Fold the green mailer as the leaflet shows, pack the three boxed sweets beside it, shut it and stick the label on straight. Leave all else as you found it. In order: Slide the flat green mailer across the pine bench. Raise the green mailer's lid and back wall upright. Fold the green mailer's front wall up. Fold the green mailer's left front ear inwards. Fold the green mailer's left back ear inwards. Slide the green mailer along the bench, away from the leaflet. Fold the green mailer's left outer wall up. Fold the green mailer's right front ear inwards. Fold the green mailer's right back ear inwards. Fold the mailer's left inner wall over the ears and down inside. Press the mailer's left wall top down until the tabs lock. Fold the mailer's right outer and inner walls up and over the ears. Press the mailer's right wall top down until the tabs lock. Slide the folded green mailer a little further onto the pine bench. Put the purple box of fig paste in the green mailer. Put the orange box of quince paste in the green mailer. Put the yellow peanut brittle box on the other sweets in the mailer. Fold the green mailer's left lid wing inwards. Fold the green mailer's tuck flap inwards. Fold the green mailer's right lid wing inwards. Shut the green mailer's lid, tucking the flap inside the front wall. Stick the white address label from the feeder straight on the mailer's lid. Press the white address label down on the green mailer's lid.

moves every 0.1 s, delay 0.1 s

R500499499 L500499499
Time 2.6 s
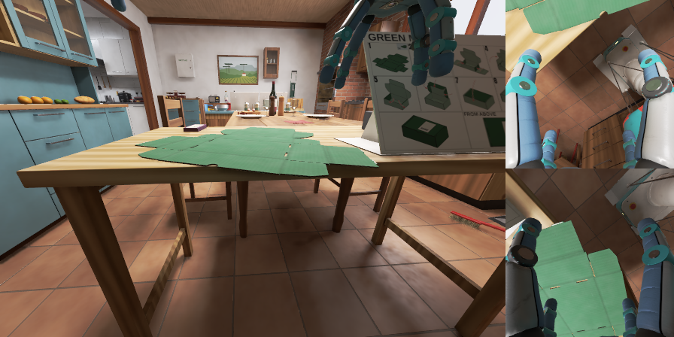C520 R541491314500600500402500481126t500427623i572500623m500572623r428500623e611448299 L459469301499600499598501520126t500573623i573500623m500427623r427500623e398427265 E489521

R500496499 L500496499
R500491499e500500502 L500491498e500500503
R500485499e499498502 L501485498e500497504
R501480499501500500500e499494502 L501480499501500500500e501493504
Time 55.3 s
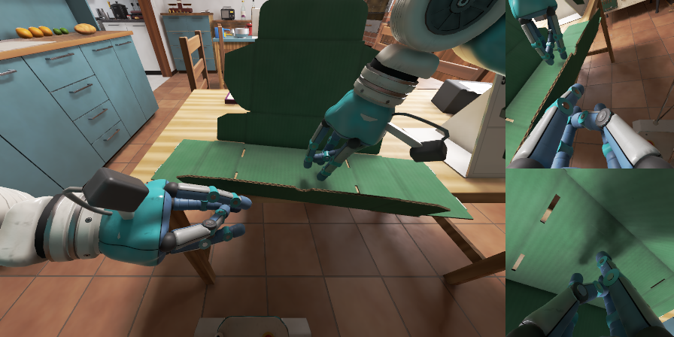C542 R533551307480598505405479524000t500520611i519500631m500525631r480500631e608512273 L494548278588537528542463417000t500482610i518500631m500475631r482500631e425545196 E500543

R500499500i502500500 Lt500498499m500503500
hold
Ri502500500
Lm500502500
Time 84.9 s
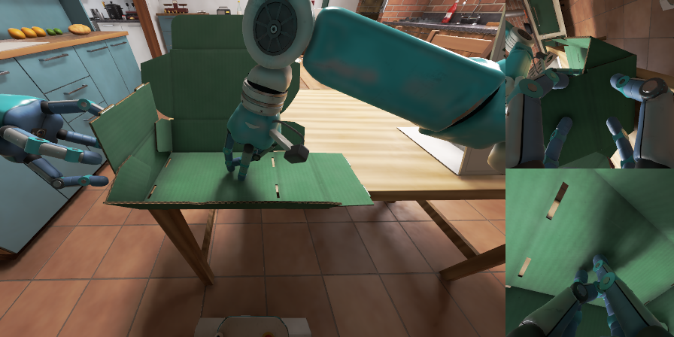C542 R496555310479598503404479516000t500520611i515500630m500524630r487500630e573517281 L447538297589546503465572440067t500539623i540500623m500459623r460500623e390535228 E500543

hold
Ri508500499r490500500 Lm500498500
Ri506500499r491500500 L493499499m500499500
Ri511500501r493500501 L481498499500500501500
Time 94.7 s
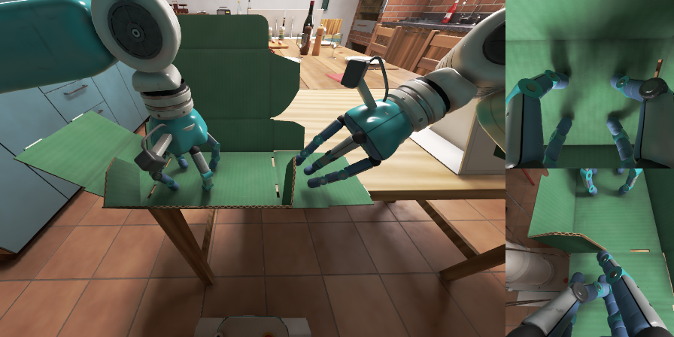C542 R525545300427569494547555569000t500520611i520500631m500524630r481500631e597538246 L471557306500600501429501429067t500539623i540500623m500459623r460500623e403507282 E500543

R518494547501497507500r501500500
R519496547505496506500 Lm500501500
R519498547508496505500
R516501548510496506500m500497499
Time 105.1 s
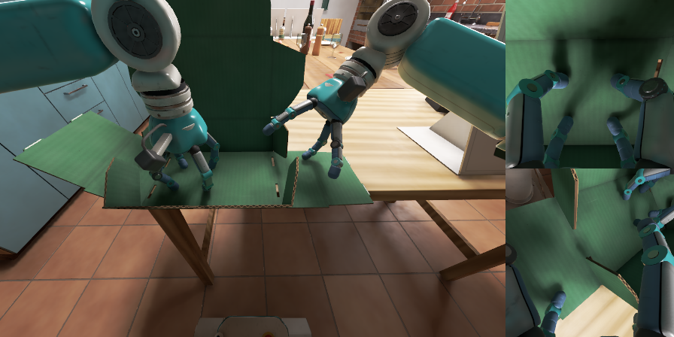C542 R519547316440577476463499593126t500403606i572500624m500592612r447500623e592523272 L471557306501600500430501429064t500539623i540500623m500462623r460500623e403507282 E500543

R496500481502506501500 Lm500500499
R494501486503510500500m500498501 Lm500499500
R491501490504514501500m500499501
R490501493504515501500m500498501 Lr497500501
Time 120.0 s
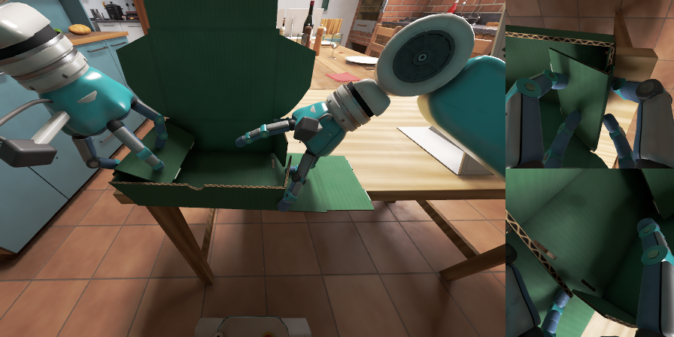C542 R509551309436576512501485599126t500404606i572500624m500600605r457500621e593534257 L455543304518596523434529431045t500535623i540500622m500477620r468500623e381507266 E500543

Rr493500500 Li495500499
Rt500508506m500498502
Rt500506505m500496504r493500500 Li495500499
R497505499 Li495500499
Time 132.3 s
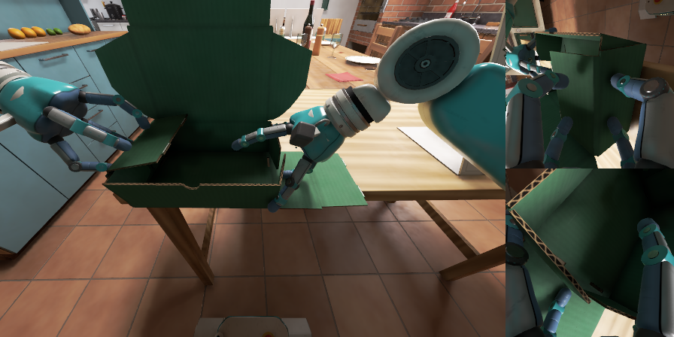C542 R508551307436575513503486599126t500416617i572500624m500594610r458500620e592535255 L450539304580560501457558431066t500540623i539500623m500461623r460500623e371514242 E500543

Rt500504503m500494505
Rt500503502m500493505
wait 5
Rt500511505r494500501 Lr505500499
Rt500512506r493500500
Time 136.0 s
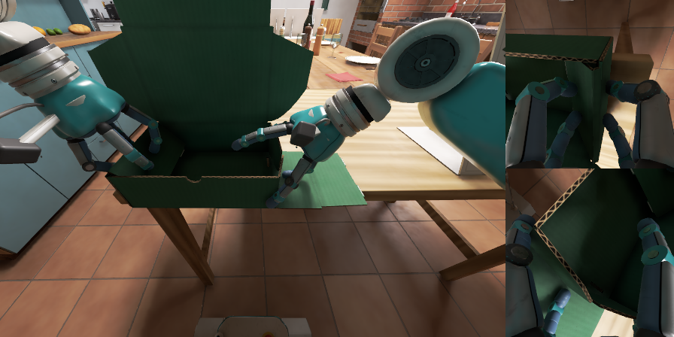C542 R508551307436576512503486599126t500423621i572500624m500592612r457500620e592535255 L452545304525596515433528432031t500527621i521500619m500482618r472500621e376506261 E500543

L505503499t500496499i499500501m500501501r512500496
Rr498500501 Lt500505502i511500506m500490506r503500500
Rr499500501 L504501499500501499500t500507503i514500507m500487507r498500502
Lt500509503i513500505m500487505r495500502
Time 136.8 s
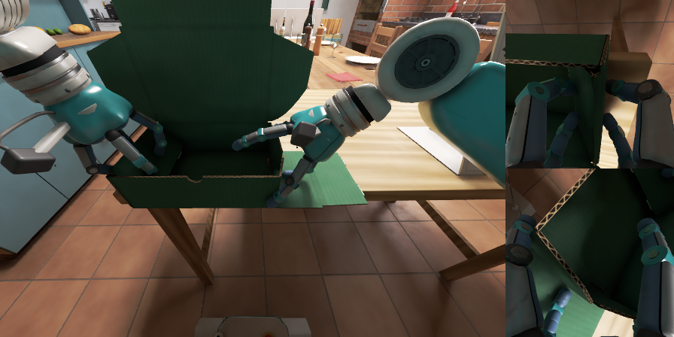C542 R508551307436576513503486599126t500423621i572500624m500591612r458500620e592535255 L453547304519596518432526432046t500532622i529500622m500472622r470500621e379506263 E500543

Lt500497500i496500499m500504499r505500499
Lt500492498i490500497m500510497r511500497
Lt500492498i488500497m500511497r512500497
Lt500495499i492500498m500505499r509500498
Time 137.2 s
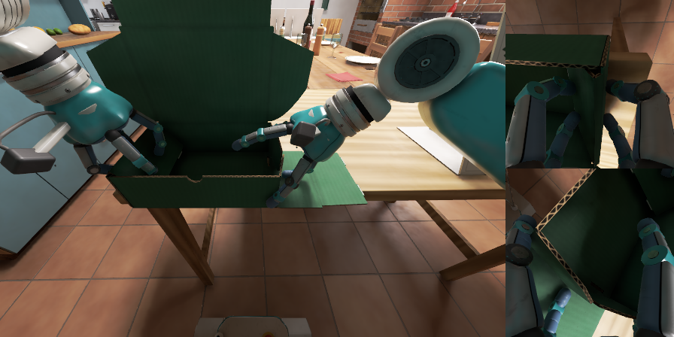C542 R508551307436576513503486599126t500423621i572500624m500591612r458500620e592535255 L453547304519596518432526432040t500530622i527500621m500477620r470500621e379506263 E500543

L501499500500500500500t500494499i496500499m500502500
Lt500497500i502500501m500497502r505500500
Lt500499500i504500502m500496502r502500500
Lt500493498i496500499m500504499r511500497
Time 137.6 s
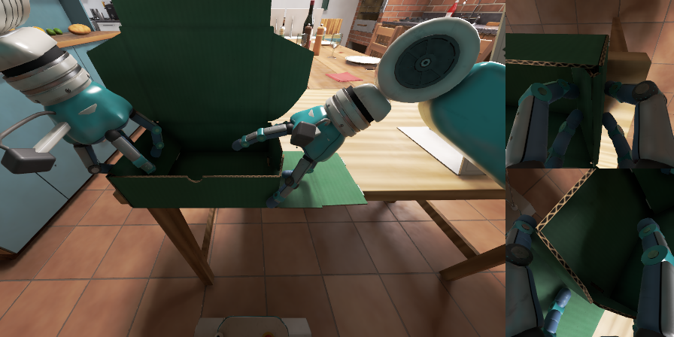C542 R508551307436576513503486599126t500423621i572500624m500591612r458500620e592535255 L452547304519597518432526432037t500529622i525500621m500478621r471500622e379506263 E500543

Lt500486495i484500494m500514494r521500492
Lt500483493i479500490m500519490r525500489
Lt500483493i482500492m500517492r526500488
Rr495500501 Lt500488496i495500499m500507497r519500492
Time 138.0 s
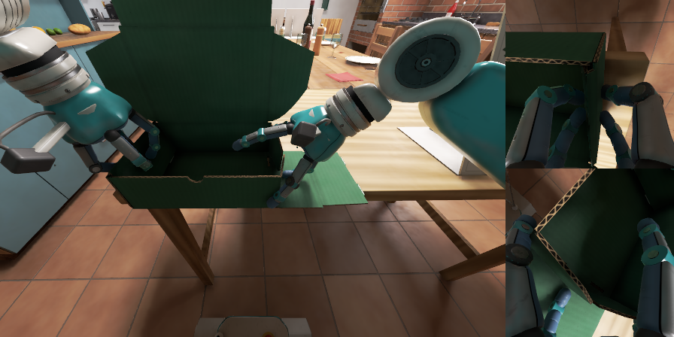C542 R508551307436576512502486599126t500423621i572500624m500591612r458500620e592535255 L452547305518597518432526432020t500522620i513500616m500488617r477500621e379506263 E500543

Rr494500501 Lt500495499i505500504m499499502r512500496
Rr492500500 L505502498503500502500t500498500i510500505m499495503r508500497
L505507498508499506500t500500501i512500505m498493503r505500498
Rr492500500 L505510498511498508500t500502501i505500502m499492504r502501500
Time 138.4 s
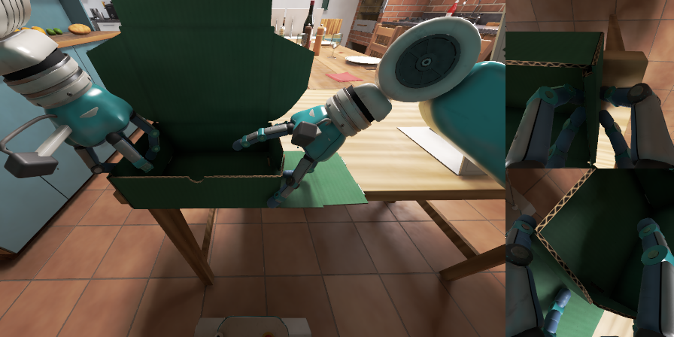C542 R508551307436576513502486599126t500423621i572500624m500591612r457500620e593535255 L452548305514596522431526432022t500521621i518500620m500486619r478500621e379507264 E500543

L504511498511498507500t500503502i503500501m499494503r500500501
L502509498511499504500t500503501i503500501m499495502r499500501
L500506498511499502500t500502501r499500501
L500503498509500501500t500502500i503500500m500497500r499500500
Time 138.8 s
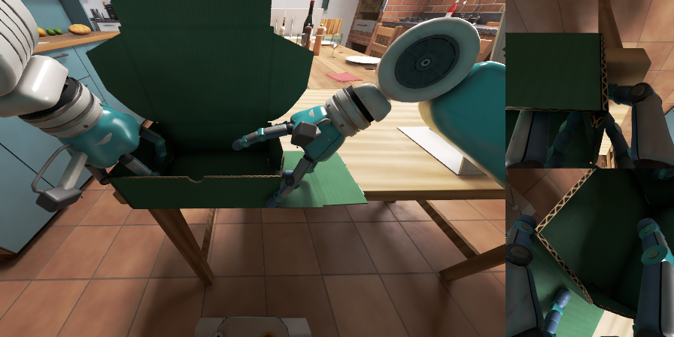C542 R508551307436576512502486599126t500423621i572500624m500591612r457500620e592535255 L452551304505592538431531435033t500525622i523500622m500479622r476500622e381510263 E500543

L500501498i502500500r499500500
Lm500498500r499500500
Lm500499500r501500500
Lt500497500i496500499m500504499r506500499
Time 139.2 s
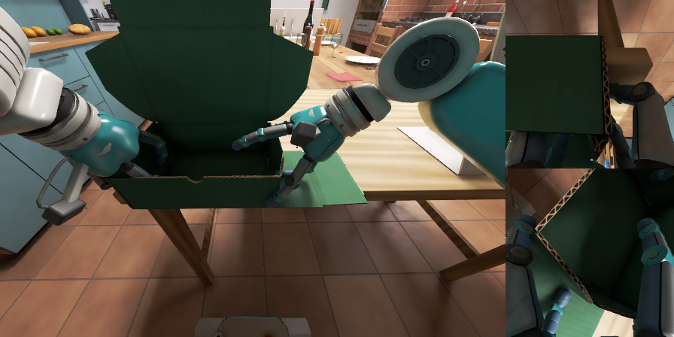C542 R508551307436576512502486599126t500423621i572500624m500591612r457500620e592535255 L452552304504590544430534437037t500527622i525500622m500476622r474500622e381511261 E500543

L499500500t500490496i486500494m500514494r516500494
L498500500t500481492i474500487m500525487r527500487
L498500500t500478488i470500482m500528482r532500480
L499499500t500483490i479500487m500521486r528500482
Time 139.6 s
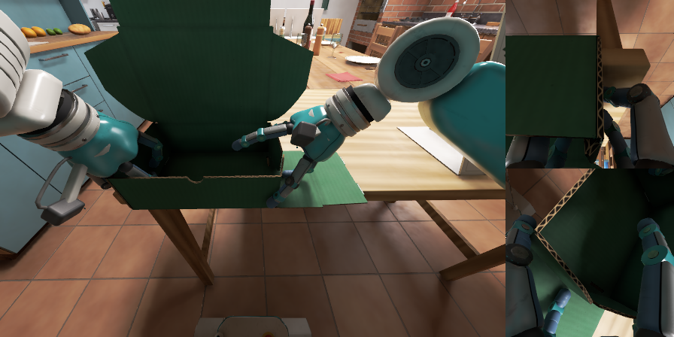C542 R508551307436576512502486599126t500423621i572500624m500591612r457500620e592535255 L451552304504590543430534437015t500517619i513500617m500488618r482500620e380511261 E500543

L499498499t500486492i484500490m500518488
Li484500489r523500485
L500497500500500500500t500489494
hold
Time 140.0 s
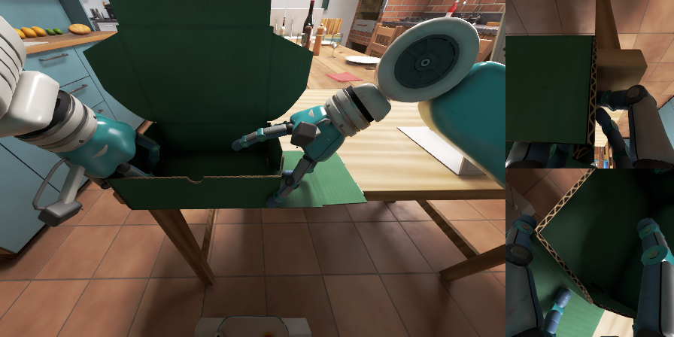C542 R508551307436576512502486599126t500423621i572500624m500591612r457500620e592535255 L451552304504590544430534437011t500515618i511500617m500490617r484500619e379511260 E500543

hold
Rt500502501r497500501 Lt500495497i492500495m500509494r515500492
Rt500488493r496500501 Lt500495498i493500496m500508495r513500493
hold
Rt500489492r494500501 Lt500492496i490500494m500511493r516500491
Rt500489491m500494504 Lt500490494i487500492m500514491r519500488
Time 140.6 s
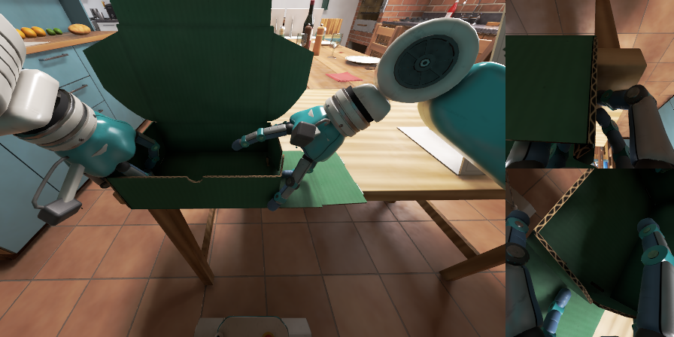C542 R508551307436576513503486599126t500415616i572500624m500591612r458500620e592535255 L451552304504590543430534436012t500516619i511500617m500490617r484500619e380511261 E500543

Rt500491493m500493504r493500500 Lt500492496i490500494m500511493r516500491
Rt500495495r492500500 Lt500490494i487500492m500514491r519500488
Rt500496496 Lt500488493i484500490m500517489r522500486
Rm500493505
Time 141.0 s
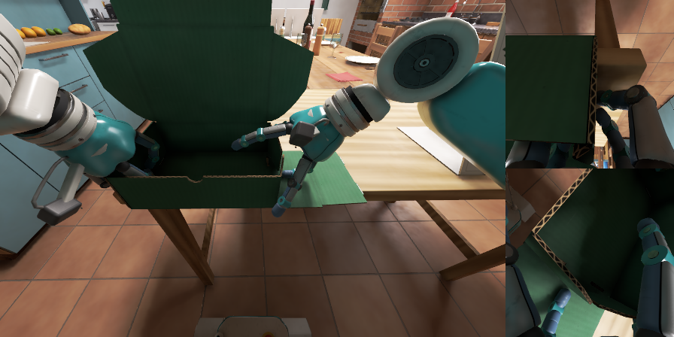C542 R507551307436576513503486599126t500404608i572500624m500590612r457500620e592535255 L451552304504590543430534436012t500515618i511500617m500490617r484500619e380511261 E500543

Lm500517488
Li484500489
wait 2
R510489498
R521477496
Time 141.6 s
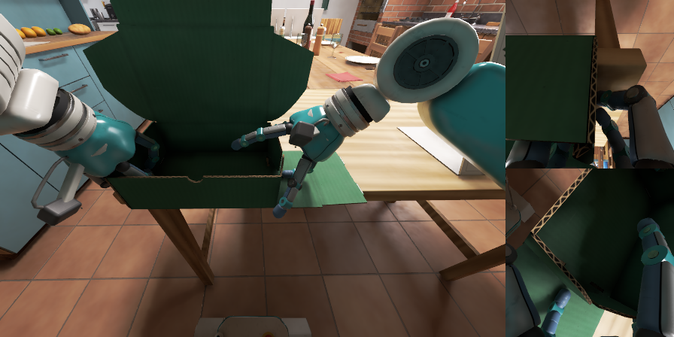C542 R508550307436576513503486599126t500402606i572500624m500589613r456500620e593534255 L451552304504590543430534436011t500515618i510500617m500490617r484500619e380511261 E500543

R528473493r500500501
R529478491r501500502 L500499499t500494497i491500495m500510494r515500492
R519487494 Lt500495497i493500496m500508495r513500493
Rr500500501
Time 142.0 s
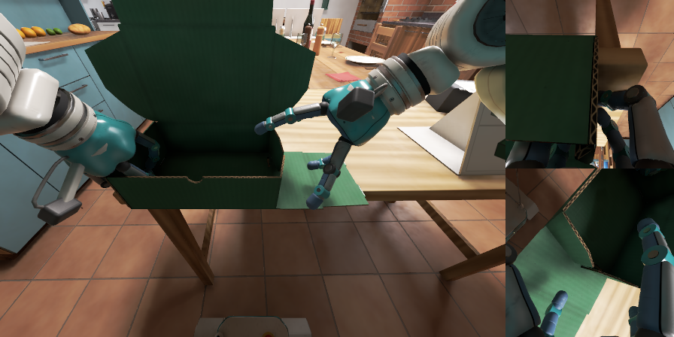C542 R518541305436576513503486599126t500402606i572500624m500583617r452500621e600532254 L451552304504590544430534437012t500515618i510500617m500490617r484500619e380511261 E500543

R500499499r498500501
hold
Rr498500501
Rt500503503m500498501r496500501
R500499500t500511510m500495503r489500502
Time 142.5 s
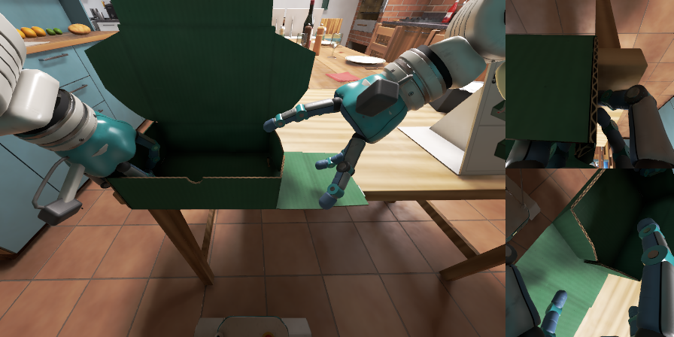C542 R520540304436576512503486599126t500402606i572500624m500583617r449500623e602532253 L451552304504590543430534437012t500515618i511500617m500489617r484500619e380511261 E500543

Rt500520515m500492505r483500501
Rt500521514m500491505r482500500 Lr512500493
Rt500515509r488500499
Rt500508504
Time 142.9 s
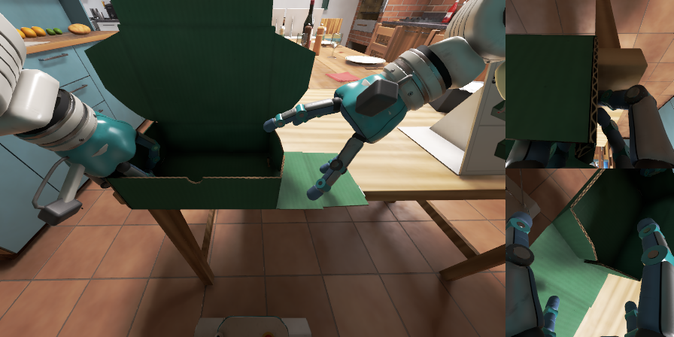C542 R520540304436576512503486599126t500422621i572500624m500576622r430500624e602532253 L451552304504590543430534437012t500515618i511500617m500490617r484500619e380511261 E500543

hold
hold
R500487499503495499500t500504500i496500500m500495500r504500500
R500475498505490498500t500505500r505500500
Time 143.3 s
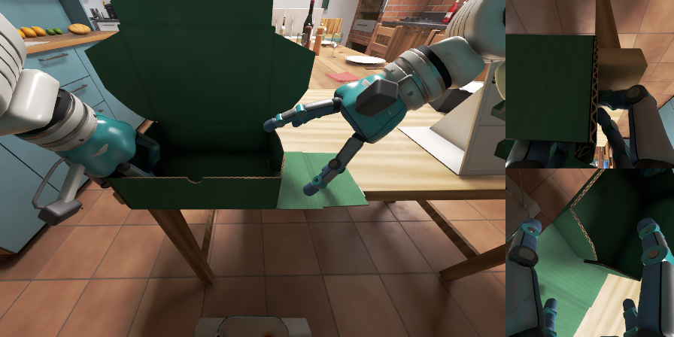C542 R520538304436576512500484599126t500428623i571500624m500572623r428500623e602531255 L451552304504590543430534437012t500515618i511500617m500490617r484500619e380511261 E500543

R500472498505488497500m500495500
R499473497506488497500t500504500i497500500m500495500r504500500
R498474497506489498500t500503500i497500500m500495500r504500500e497488518
R497475497506489498500t500503500i497500500m500495500r504500500 Lr512500494
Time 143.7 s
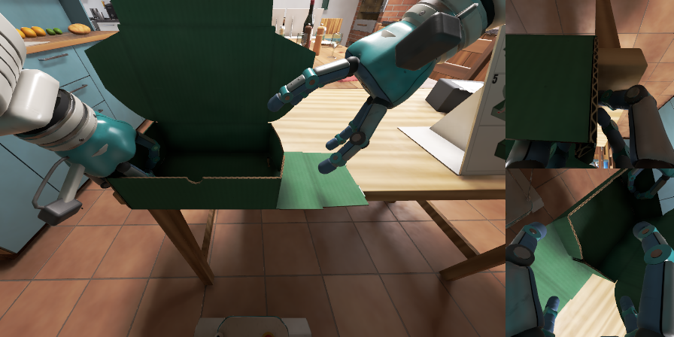C542 R520528303437577508484477596119t500434623i567500624m500566623r434500624e603526262 L451552304504590543430534437012t500515618i511500617m500490617r484500619e380511260 E500543

R495477497506488497500t500503500i497500500m500496500r504500500
R495478498506488497500t500503500i497500500m500496500r504500500
R495480497506489498500t500503500i497500500m500496500r504500500
R495481497506489498500t500503500i497500500m500495500r504500500
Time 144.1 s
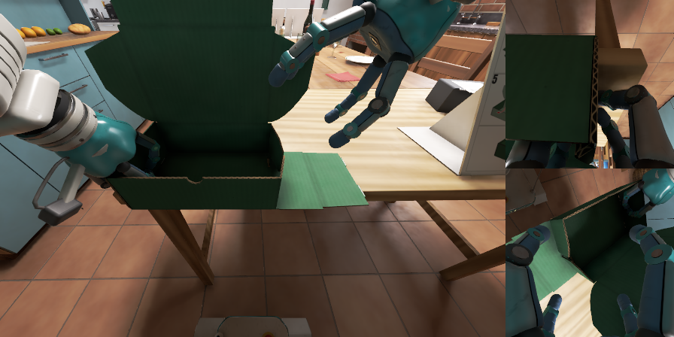C542 R518518302439579504464469588108t500438624i562500624m500560623r439500624e600519272 L451552304504590543430534437012t500515618i511500617m500489617r484500619e380511260 E500543

R494481497506489497500t500503500i497500499m500495500r504500500
R493482497506489497500t500503500i497500499m500495500r504500500
R492484497506488498500t500503500i497500500m500495500r504500500
R492485497506489498500t500503500i496500500m500495500r504500500
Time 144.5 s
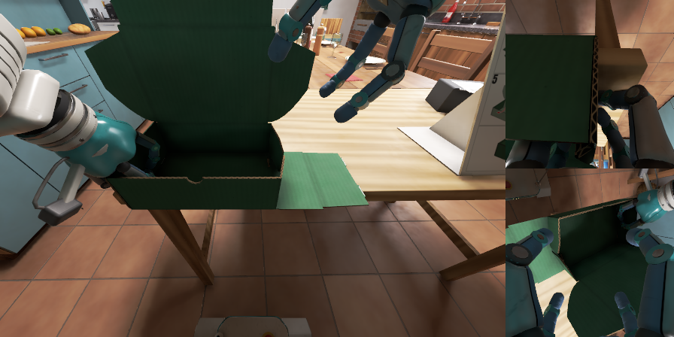C542 R515511301442581501451463579100t500441624i559500623m500555623r443500624e598514277 L451552304504590543430534437012t500515618i511500617m500489617r484500619e380511260 E500543

R492485497507489497500t500503500i495500500m500495500r504500500
R491486497507489497500t500503500m500495500r504500500e495483514
R490488497506489498500t500503500i496500500m500495500r504500500e498479514
R490489498506489498500t500504500i495500500m500495500r504500500e496482512
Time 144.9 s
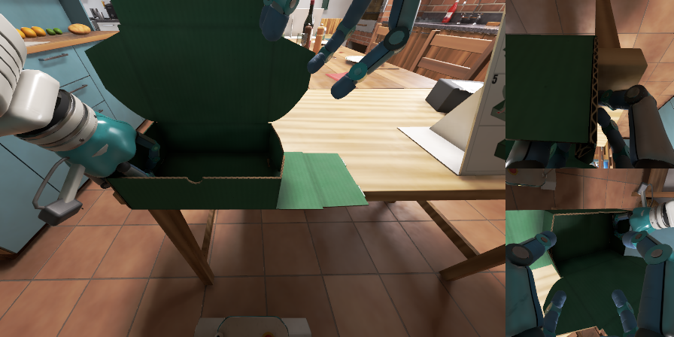C542 R511506300445583500436458565091t500445624i554500623m500549623r448500623e595507284 L451552304504590543430534437012t500515618i511500617m500489617r484500619e380511260 E500543

R490490498507489498500t500504500i495500500m500495500r504500500
R488491498507489498500t500504500i495500500m500495500r504500500
R488492499507489498500t500504500i495500500m500495500r504500500
R488493499507489498500i495500500m500495500r504500500
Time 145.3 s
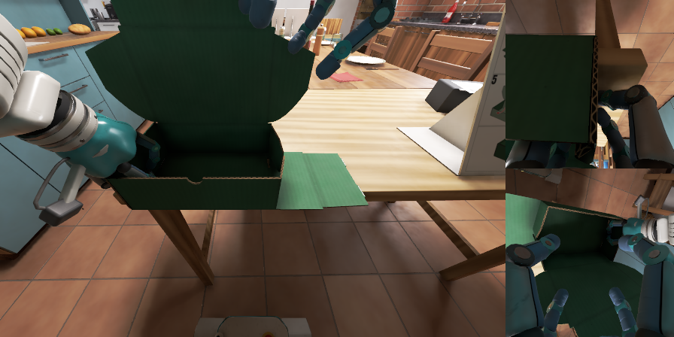C542 R507502300448585499425455549081t500450624i549500623m500544623r452500623e592501289 L451552304504590543430534437012t500515618i511500617m500489617r484500619e380511260 E500543

R487494499507489497500t500503500i495500500m500495500r505500500 Li492500495
R486495499507489498500t500504500i495500500m500495500r505500500
R485497499507489498500i495500500m500495500r505500500
R486498500507490498500t500504500i495500500m500495500r505500500
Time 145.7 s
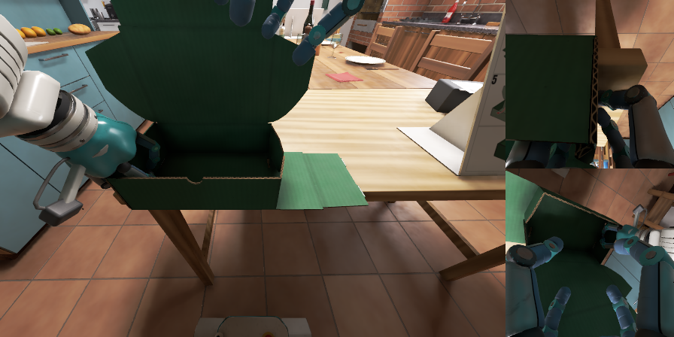C542 R501500300451587499417453530071t500454624i543500623m500538623r457500623e586496292 L451552304504590543430534437012t500515618i511500617m500489617r484500619e380511260 E500543

R485498500507489498500t500505500i495500500m500495500r505500500
R484499501507489498500t500505500i495500500m500495500r505500500 Lm501509494
R483502502507489498500t500505500i495500500m500495500r505500500 Lm501509494
R483503502507489498500t500505500i495500500m500495500r506500500 Lm501509494
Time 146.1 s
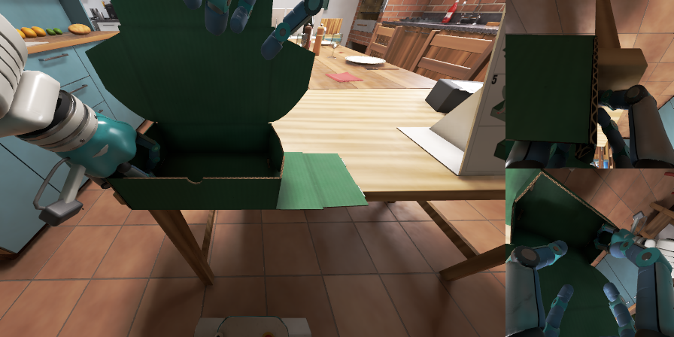C542 R493501301454589501412454508059t500460624i537500623m500532623r463500624e578492295 L451552304504590543430534437012t500515618i511500617m500489617r484500619e380511260 E500543

R483504502507490498500t500506500i495500500m500495500r506500500 Lm501509495
R482504503507490498500t500506500i495500500m500495500r506500500 Lm501509495
R481506503507489498500t500506500i495500500m500495500r506500500 Lm501509495
R480508504507489498500t500506500i495500500m500495500r506500500 Lm501509494
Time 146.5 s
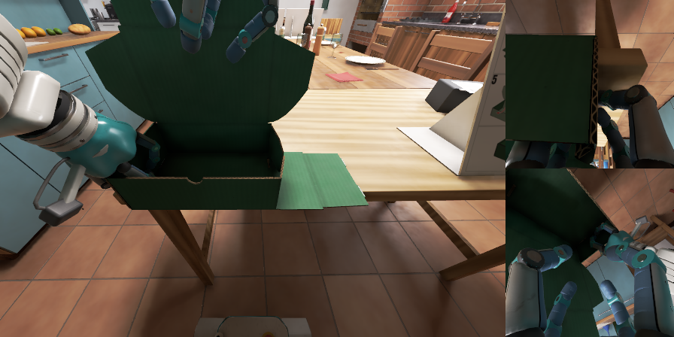C542 R485504302457590503410457489046t500467624i532500623m500527623r470500624e572489296 L451552304504590543430534437012t500515618i511500617m500489617r484500619e380511260 E500543

R480509505507489498500t500506500i495500500m500495500r506500500 Lm501509494
R479510505507489498500t500506500i495500500m500495500r506500500 Lm501509494
R478512506507489499500t500506500i495500500m500495500r506500500 Lm501509495
R478513507507489499500t500506500i495500500m500495500r506500500 Lm501509495
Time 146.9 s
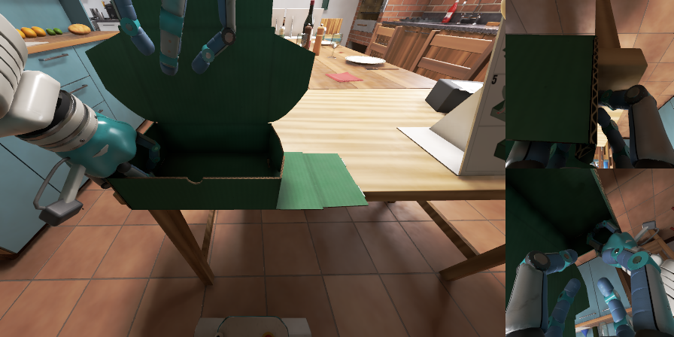C542 R477508304458591504412461472035t500473624i527500623m500522623r476500624e566488297 L451552304504590543430534437012t500515618i511500617m500489617r484500619e380511260 E500543

R477514508507490498500t500506500i495500500m500494500r506500500 Lm501509495
R476517508507490498500t500506500i495500500m500494500r506500500 Lm501509494
R475519509507489498500t500506500i494500500m500494500r506500500 Lm501509494r511500494
R475520511507489499500t500506500i494500500m500494500r506500500 Lm501509494
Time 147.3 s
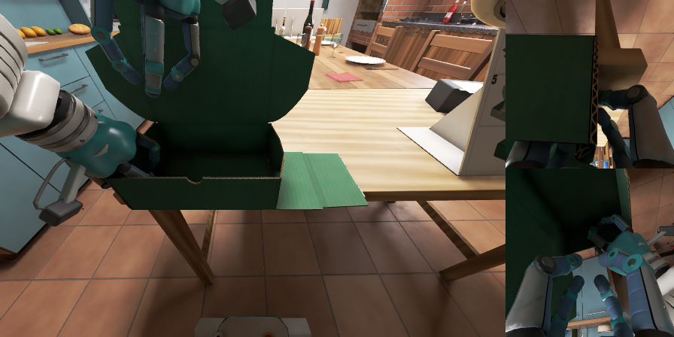C542 R467516308460591507417467454022t500481624i522500623m500516624r482500624e558487296 L451552304504590543430534437012t500515618i511500617m500489617r484500619e380511260 E500543

R474521511507490499500t500506500i494500500m500494500r506500500 Lt500494497m501509495
R474522512507490499500t500506499i494500499m500494499r507500499 Lm501509495
R474523512507490499500t500506499i494500499m500494499r507500499 Lm501509495
R477523511506491499500t500506500i494500500m500494500r506500500 Lm501509494
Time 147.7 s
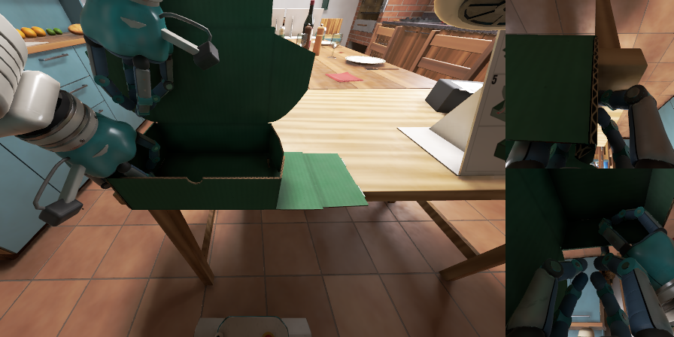C542 R454527315461591510427476436006t500489623i514500623m500508623r490500623e544488292 L451552304504590543430534437012t500515618i511500617m500489617r484500619e380511260 E500543

R486520507504495499500m500495500r506500500 Lm501509494
R495515502t500505500i495500500m500495499r506500499 Lm501509494
R500512499t500506500i494500500m500496499 Lm501509494
R501509499 Lm501509494
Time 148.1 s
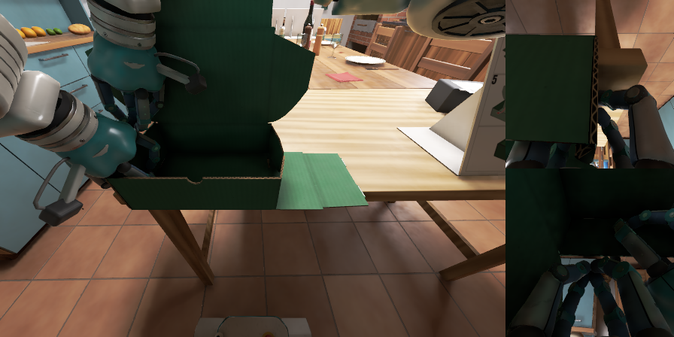C542 R450535317461591512430479432000t500493624i510500624m500506624r492500625e540489290 L451552304504590543430534437012t500515618i511500617m500489617r484500619e380511260 E500543

R500507499t500504499i493500499 Lm501509494
R500508499t500506497i494500497m500492496r509500496 Lm501509494
R501509500t500509495i490500494m500487493r514500493 Lm501509495
R501510501t500517489i480500486m500476484r525500484 Lm501509494
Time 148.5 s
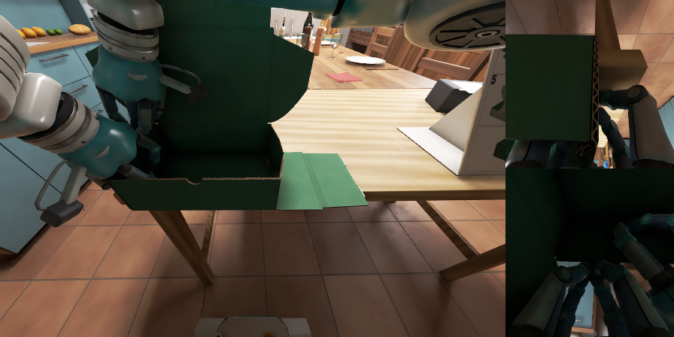C542 R449537316460591512430478432000t500494625i506500623m500507625r492500625e540491290 L451553304504590543430533436012t500515619i511500617m500489617r484500619e380511260 E500543

R502512501t500526480i468500472m500464468r537500468 Lm501509494
R503513501t500527479i467500471m500463466r538500466 Lm501509494
Ri468500472 Lm501509495
Lm501509495
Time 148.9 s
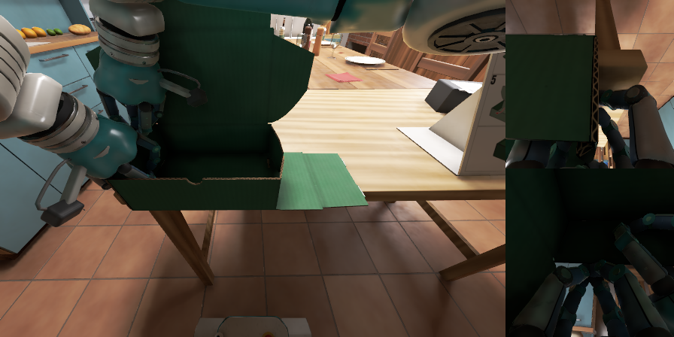C542 R449538316459591512430478432000t500496624i505500622m500505624r494500624e540491290 L451553304504590543430534437012t500515619i511500617m500489617r484500619e380511261 E500543

Lm501509494
Lm501509494
Lt500495497i494500496m501507496r508500496
R504512501 Lt500498499i498500499m500502499r503500499
Lt500501500i501500500m500499500r499500500
Lt500502500i502500500m500498500r498500500
Lt500503500i503500500m500497500r497500500
Lt500503500i503500500m500496500r497500500
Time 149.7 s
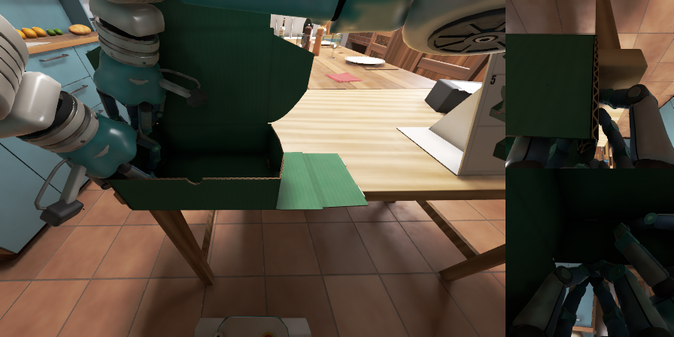C542 R449538317459591512430478432000t500496624i505500622m500505624r494500624e540491290 L451552304504590544430534437017t500518619i513500618m500488618r482500620e380511261 E500543

Li503500500r497500500
hold
Lt500499500
hold
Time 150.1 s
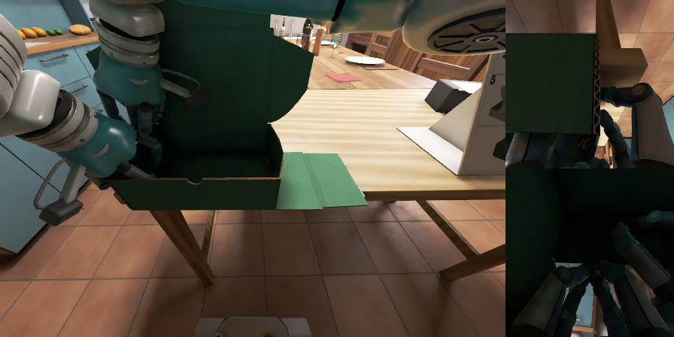C542 R449538317459591512430478432000t500496624i505500622m500505624r494500624e539491290 L451552304504590544430534437023t500520619i516500618m500484618r479500620e380511261 E500543

hold
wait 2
R504513501
Lm500501500
R504509501
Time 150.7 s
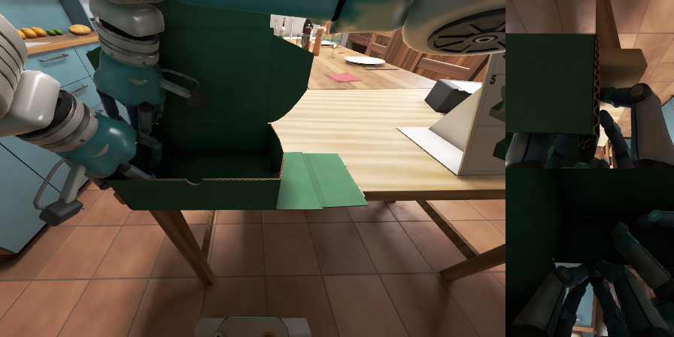C542 R449538317459591512430478432000t500496624i505500622m500505624r494500624e539491290 L451552304504590544430534437022t500519619i516500618m500484618r479500620e380511261 E500543

R504505501 Li499500500
R504500501
R504494501
R503486501
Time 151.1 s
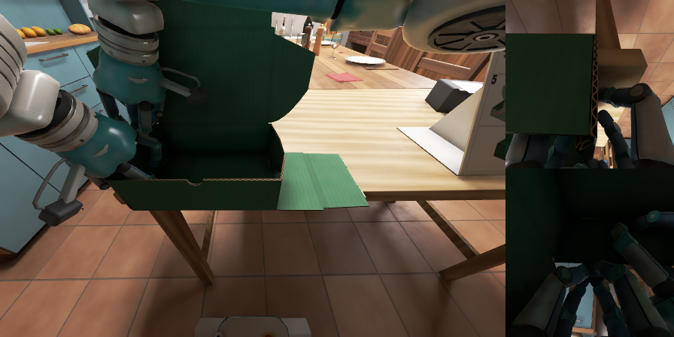C542 R449538316460591512430478432000t500496624i505500622m500505624r494500624e540491289 L451552304504590543430534437021t500519619i516500618m500484618r479500620e380511261 E500543

R501481500
R500486499
hold
hold
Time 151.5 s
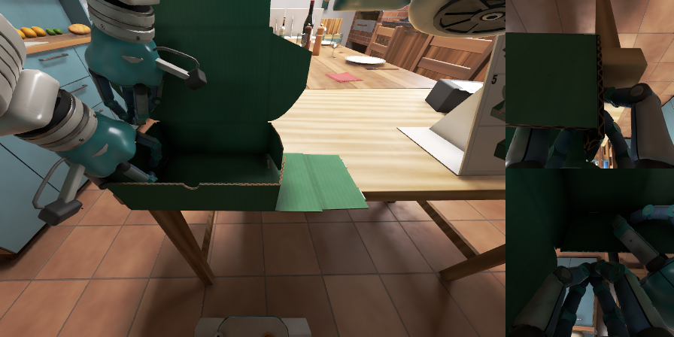C542 R450532317461591512430479432000t500496624i505500622m500505624r494500624e540488291 L451552304504590544430534437022t500520619i516500618m500484618r479500620e380511260 E500543

hold
Lt500499499
Rt500521485i474500480m500471476r530500476
R500499498t500514490i483500488m500479485r522500485 Li499500499
Rt500507495i492500496m500489493r512500493
Rt500504497i497500498m500493496r507500496
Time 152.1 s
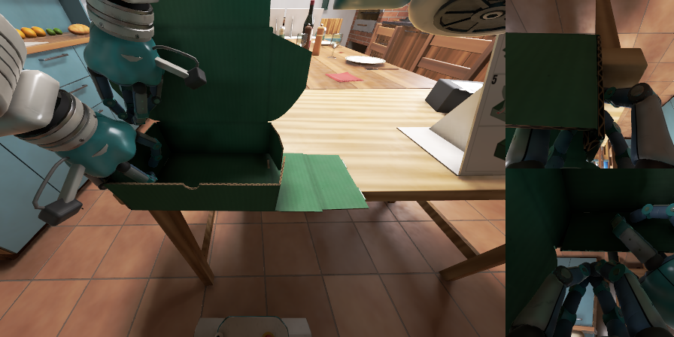C542 R450532316461591512430478432000t500495624i506500622m500505624r494500624e540488291 L451552304504590543430534437022t500520619i516500618m500484618r479500620e380511260 E500543

Rm500493496 Li499500500
Lm500501499
Lt500508504i510500506m500492505r498500503
R502499503t500505497i496500498r508500496
R504500506m500493496 Li509500504m500492504r500500502
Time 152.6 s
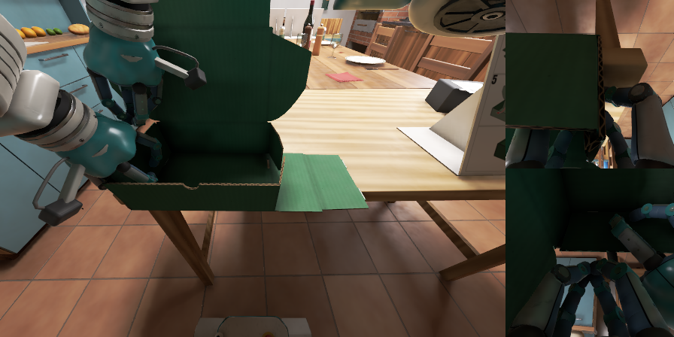C542 R450532317461591512430479432000t500494624i508500623m500506624r493500625e540488291 L451552304504590543430534437028t500523621i520500620m500481621r478500621e380511260 E500543

R504502504500501500500 Lt500503501r503500501
R501503501
R500504499r507500496 Lt500496499i493500498m500508498r506500498
R500505499 Lt500485494i479500491m500522490r519500490
